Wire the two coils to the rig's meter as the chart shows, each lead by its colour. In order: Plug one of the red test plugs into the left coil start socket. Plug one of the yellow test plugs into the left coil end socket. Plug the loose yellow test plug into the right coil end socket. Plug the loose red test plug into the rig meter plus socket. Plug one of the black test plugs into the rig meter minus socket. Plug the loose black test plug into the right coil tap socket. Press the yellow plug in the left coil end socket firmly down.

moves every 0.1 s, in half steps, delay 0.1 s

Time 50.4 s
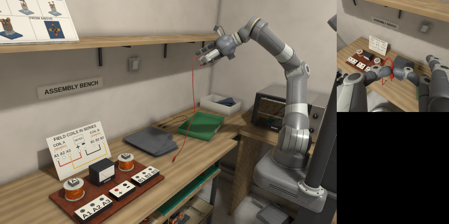C521 R540550540421557523525497597002t500484658i530595677m500510661r470595677e671561561

R498516498
R498516498
R498518498
R496518499
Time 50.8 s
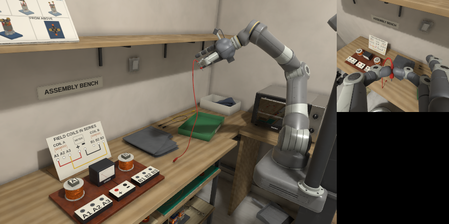C521 R539554539421557523525496597002t500484658i530595677m500510661r470595677e671562562

R496518499
R497518496
R498516498
R498512498
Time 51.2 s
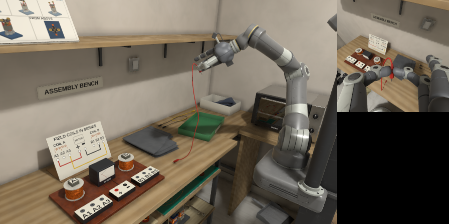C521 R539558539421557523525497597002t500484658i530595677m500510661r470595677e671564563

R498508498
hold
R500500500
hold
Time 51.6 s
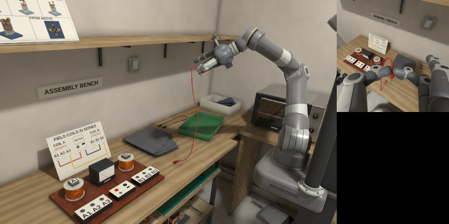C521 R538559539421557523525496597002t500484658i530595677m500510661r470595677e671564563

hold
hold
hold
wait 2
R495502495
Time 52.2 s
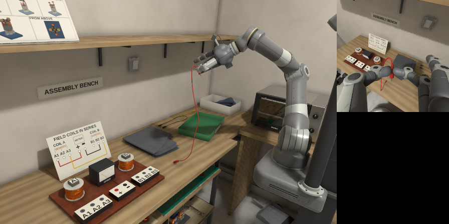C521 R538559539421557523525496597002t500484658i530595677m500510661r470595677e671564563

R490502487
R480504475
R470506464
R457512448
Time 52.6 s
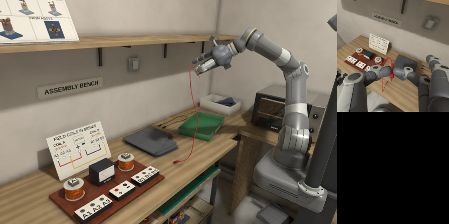C521 R534560534421557523525496597002t500484658i530595677m500510661r470595677e668560561

R447518436
R437524423
R432528416
R429534412
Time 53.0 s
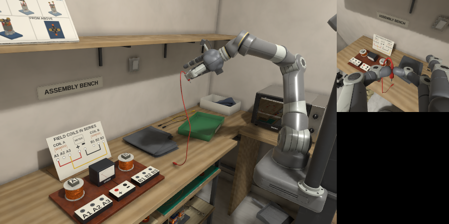C521 R520565517422558523526496597002t500484658i530595677m500510661r470595677e656549552

R429538410500500502500
R429542410
R429546410501498504500
R429552410501496506500
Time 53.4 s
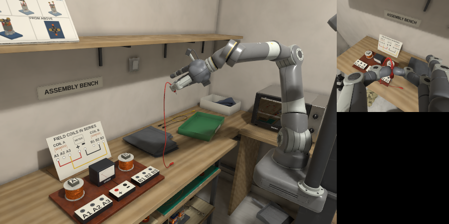C521 R504575498421557524526496597002t500484658i530595677m500510661r470595677e641538535

R432552416501494508500
R447542434501494508500
R464532453501494508500
R470530462501494508500
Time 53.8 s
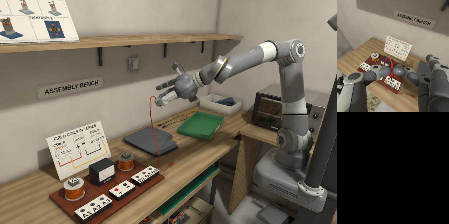C521 R492584483418552522523496597002t500484658i530595677m500510661r470595677e633532516

R470530462501496506500e489484423
R472526464501496506500e488490437
R477520469501496506500e473502484
R478522477501496506500e459512519
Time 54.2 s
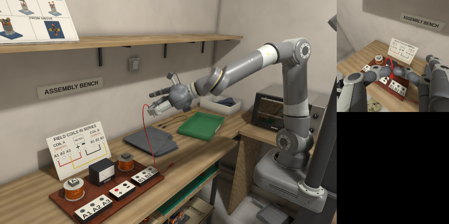C521 R485590475415548520520495598002t500484658i530595677m500510661r470595677e629530505

R476526478501494506500e451516532
R477524471501494506500e447520533
R477524471501496506500e449520523
R468534465502496510500e436526515
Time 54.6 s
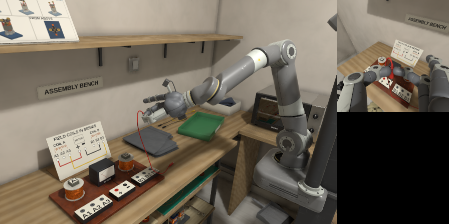C521 R480595469412545518517495598002t500484658i530595677m500510661r470595677e617534511

R458546452502494512500e417536512
R450556443502490514500e406546507
R443566436503490516500e393560503
R436576433503488518500e384576497
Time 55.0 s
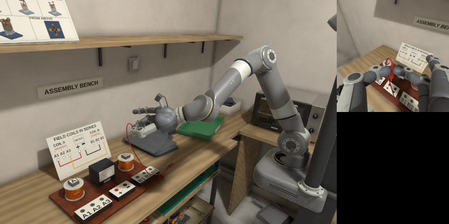C521 R469607457407535513512495599002t500484658i530595677m500510661r470595677e596544513

R430582434503488518500e385586492
R431584440503488518500e394594487
R431584448503488520500e404600485
R428586455501488520500e412606484
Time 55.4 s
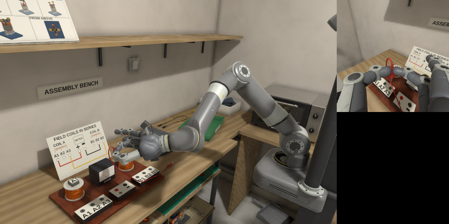C521 R453625443403522506504493600002t500484658i530595677m500510661r470595677e572565510

R425586464501488518500e424608482
R426586470501488516500
R431582477500490514500
R439578486500492512500
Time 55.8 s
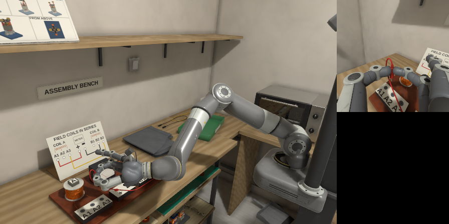C521 R437644435401511498498492600002t500484658i530595677m500510661r470595677e558588504

R450570492499494508500
R461560496
R473546498
R482534503500500502500
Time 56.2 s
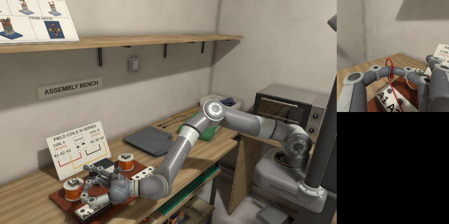C521 R428658432400507496495492600002t500484658i530595677m500510661r470595677e553602499

R490520504
R494512503
hold
hold
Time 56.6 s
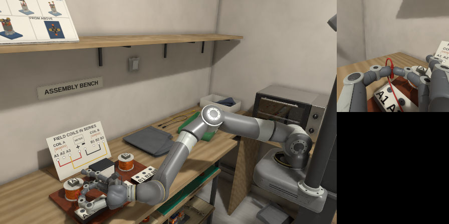C521 R426661433400506496495492600002t500484658i530595677m500510661r470595677e552606498

hold
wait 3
R500508500
R500516500
R500526500
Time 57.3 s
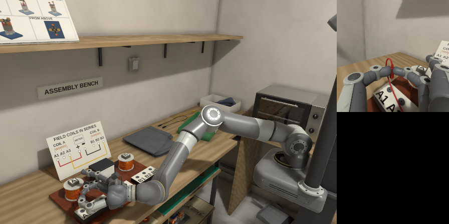C521 R426663433400506496495492600002t500484658i530595677m500510661r470595677e552607498

R498532500
R498530500
R500524498
R502516500
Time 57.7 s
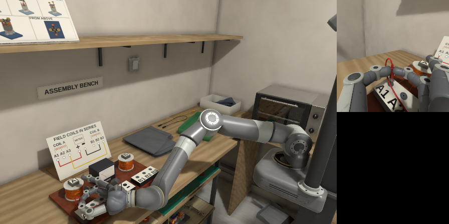C521 R426669433400506496495492600002t500484658i530595677m500510661r470595677e551612497

R502512500
R500508500
R500506500500500498500
hold
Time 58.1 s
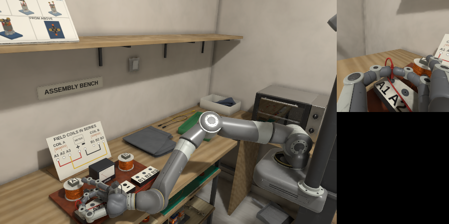C521 R426671433400506496495492600002t500484658i530595677m500510661r470595677e551613497

hold
R500508500
hold
R502510500
R502512500
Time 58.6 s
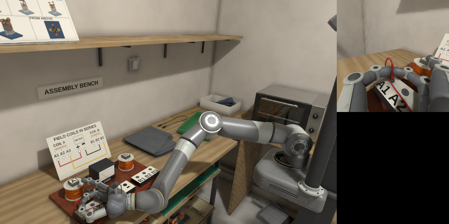C521 R426671433400507496495492600002t500484658i530595677m500510661r470595677e551613497

hold
hold
R500510500500496500500
R500508500500492498500
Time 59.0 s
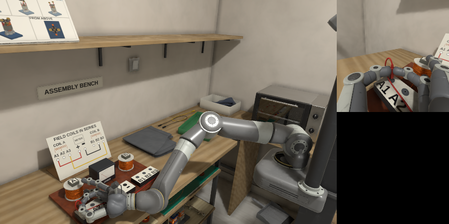C521 R426671433400507495494491599002t500484658i530595677m500510661r470595677e551613497

R500506502499490496500
R500504502500488498500
R500508502
R500512500500496498500
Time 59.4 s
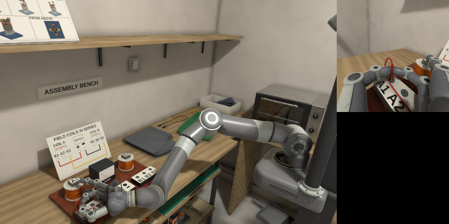C521 R426671433401508488487491599002t500484658i530595677m500510661r470595677e551611500

R500516500500498498500
hold
R500516500
hold
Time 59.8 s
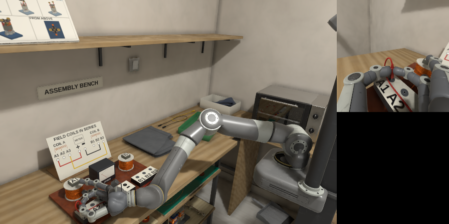C521 R426672433401509487487491599002t500485658i530595677m500510661r470594677e551611500

hold
R500512500
R500510500t500514491i500502498m500477484r500503498
R500504500t500507495i500514492m500488491r500515492
R500500500t500498499i500520488m500503497r500517491
Rt500495500i500522486m500508499r500521487
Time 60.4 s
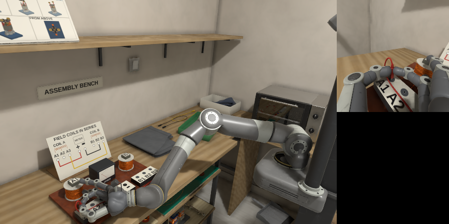C521 R426672433401510487487491599003t500484658i530603672m500511661r470603672e551610500

R500500500498500498500t500495500i500518487m500508500r500518486
R498498502497502492500m500507501r500516487
R498496502497502484500m500502500r500511489
R498494500498504474500r500511489
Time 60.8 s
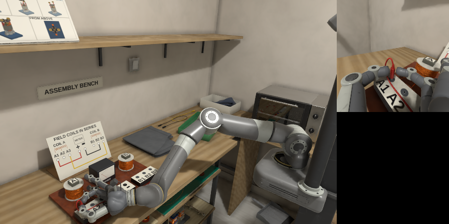C521 R426672433402514488487493599016t500480658i530624658m500519660r470622659e552607500

R496492503497506470500r500504496
R496492503497504468500r500500499
R496494503497504472500r500499501
R498492500498504478500
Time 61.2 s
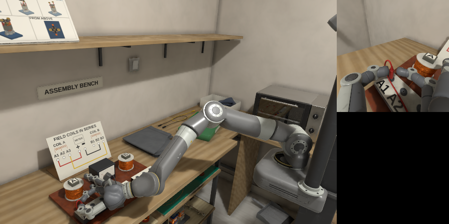C521 R425671433407535490489499599016t500479658i530624657m500519660r470623658e554597496

R500496498498502486500r500502498
hold
Rr500503498
hold
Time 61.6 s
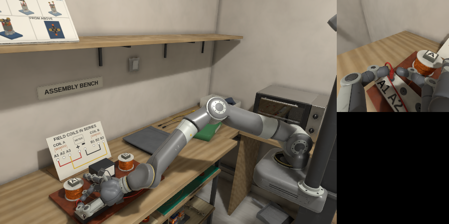C521 R425671433410542491491501600016t500479658i530624657m500519660r470622659e555595494

R500498500r500502498
hold
R500496500
hold
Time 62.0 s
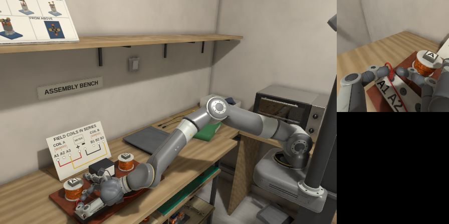C521 R424671433410542491491500600016t500479658i530624657m500519660r470625657e555594494

hold
hold
Rt500505500m500495500
hold
Rm500495500
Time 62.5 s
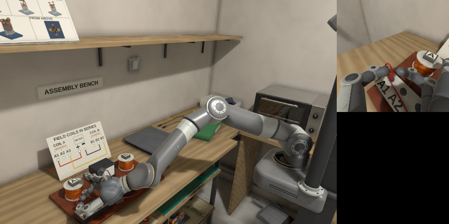C521 R425670433410542491491500600012t500481658i530624657m500516660r470625657e555594494

Rt500504500m500495500
Rm500495500
Rt500499500m500499500
Rt500503498i500497502m500494496r500497503
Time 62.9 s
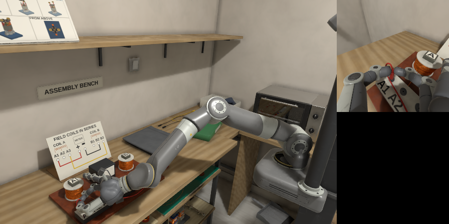C521 R425670433410542491491500600004t500484658i530624657m500512661r470625657e555594494

Rt500507495i500493506m500488492r500493506
Rt500510493i500493506m500484489r500493506
Rt500511494i500492506m500483490r500492506
R500502500i500492506r500492506
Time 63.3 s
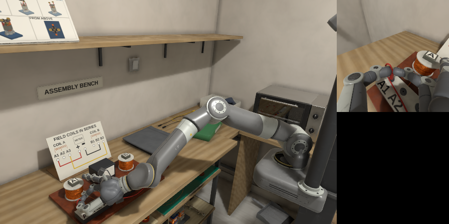C521 R425670433410542491491501600001t500485656i530618663m500510658r470618662e555594494

R500508500t500507497i500492506m500488494r500492506
R502516500i500492505m500489495r500492505
R502528502t500508496i500492505m500487493r500492505
R500534502t500510495i500492505m500484491r500492505
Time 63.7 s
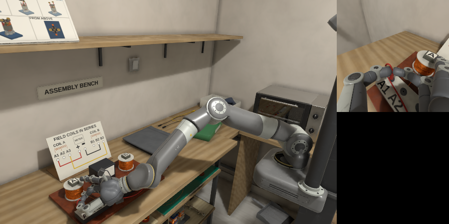C521 R425671433409541491491500600001t500486657i530608670m500510659r470608670e554595494

R500536500t500511494i500492504m500482489r500492504
R500534500t500512493m500480488
Rt500514492m500478486r500496502
R500524502501500496500i500496502r500495502
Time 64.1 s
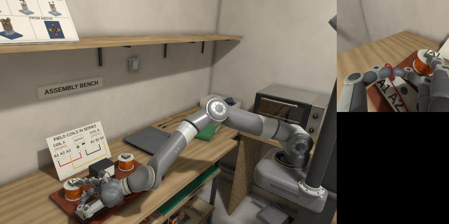C521 R425672433409541491491500600000t500486656i530599675m500510658r470599674e554596494

R500510502i500496502
R500502502
R500500502
hold
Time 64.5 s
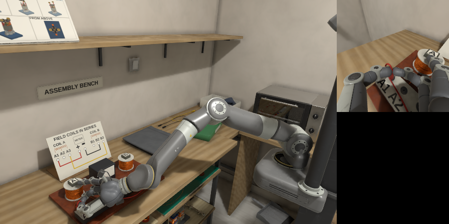C521 R425672433410543491491500600000t500486656i530595676m500509659r470595676e554595493

hold
Rt500512494i500503499m500481488r500503499
R498500502t500502498i500514492m500494495r500514493
R498498502t500492501i500523486m500509500r500517491
R500496502t500488502i500520487m500515501r500520487
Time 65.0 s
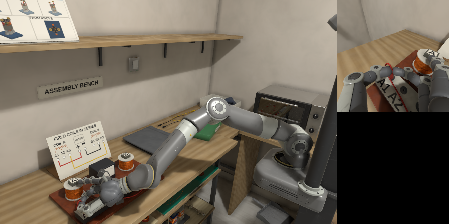C521 R425672433410543492491500600003t500484657i530608670m500511658r470607670e554595493

R504492501t500487503i500517487m500516502r500516489
R511486502t500492501m500509502r500513490
R519476505t500495500m500503501
R530464511t500498499
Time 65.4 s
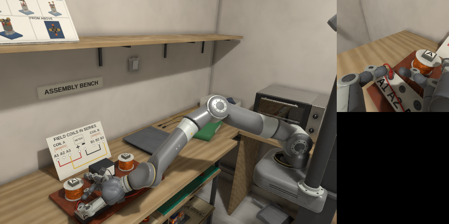C521 R427669434410543492491500600028t500473658i530624657m500525660r470624658e556591495

R544450521500502500500t500501500m500499500
R554442534500504498500t500501500e534430537
R566438544501508496500
R572436555501512494500
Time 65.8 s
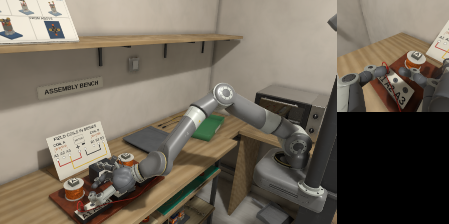C521 R439657441410543494494500600027t500473658i530625657m500524660r470624658e563576502

R576440567501516492500
R577448577503518491500
R578456582502522489500e575420512
R579462586502524488500e576428508
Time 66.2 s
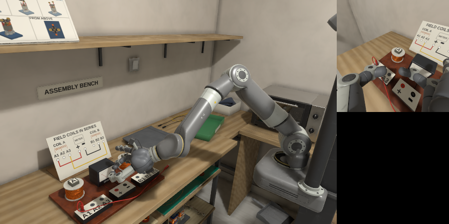C521 R456645457413549506507500600027t500473658i530625657m500524660r470623658e579557506

R576468591502524488500e576434504
R574474595502524488500e575440500
R575478597500524488500e575446498
R573482598500526488500e574454496
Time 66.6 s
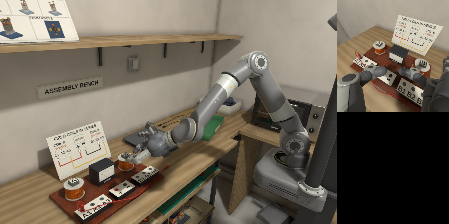C521 R473639478419555521524498597027t500473658i530625657m500524660r470623658e596543507

R571486600500526488500
R571488600500524488500
R571488600498524488500
R571490600498524488500
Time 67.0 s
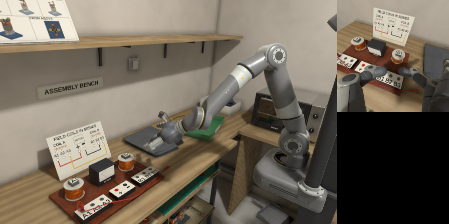C521 R490637500429562534541496591027t500473658i530625657m500524660r470623658e612535505

R569494602498524486500
R569496602498526486500
R569496602496526488500
R569498602496524490500
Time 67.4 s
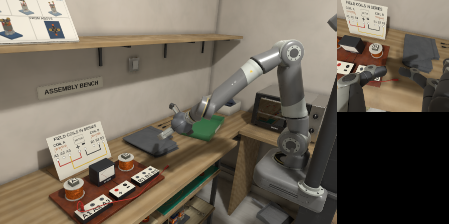C521 R505636523442568544557494582027t500473658i530625657m500524660r470623658e625530501

R569500602496524490500
R569500602496524488500
R567500600494522489500
R567500599494520491500
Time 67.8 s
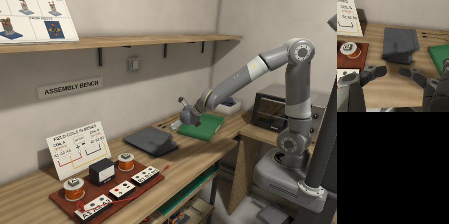C521 R521636545455574551569493572027t500473658i530625657m500524660r470623658e633529498

R562502593497518494500
R557504586499514496500
R550504573499508496500
R545502562
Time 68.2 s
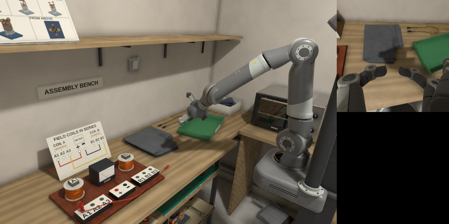C521 R534637564463576553576492565027t500473658i530625657m500524660r470623658e636528498

R534502547
R524502533
R516500522
R508500513
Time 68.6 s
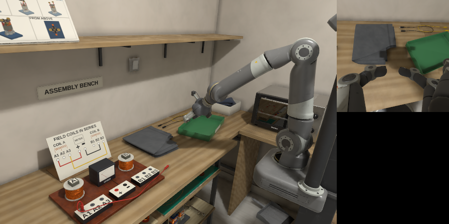C521 R540637572463576553576491565027t500473658i530625657m500524660r470623658e637528498

hold
hold
hold
B500500499
B500500493
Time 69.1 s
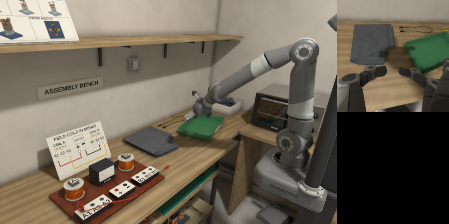C521 R540637573464576553576491564027t500473658i530625657m500524660r470623658e637528498

B500500481
R502500502 B500500467
B500500454
R502500502 B500500444
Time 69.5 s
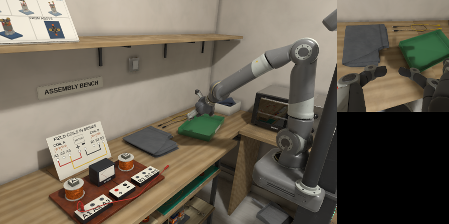C521 R550637584469576557582491557027t500473658i530625657m500524660r470623658e639528500

R502500502498502500500 B500500436
B500500431
R500500502500500500500 B500500428
B500500427
